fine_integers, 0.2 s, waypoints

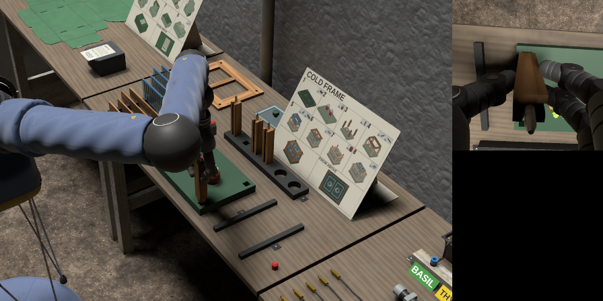R 555 -397 924, -1 1 -100, -1 100 1, 20, tips 0 -21 176, 15 21 178, -15 21 178. Base. Camera -244 -1785 2237, 43 67 -61, 84 -54 -1
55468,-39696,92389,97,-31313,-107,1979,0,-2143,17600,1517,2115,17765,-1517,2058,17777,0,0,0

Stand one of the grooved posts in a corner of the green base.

55560,-39804,91430,108,-31293,27,569,0,-296,16833,1517,659,17204,-1517,486,17191,-25,67,2
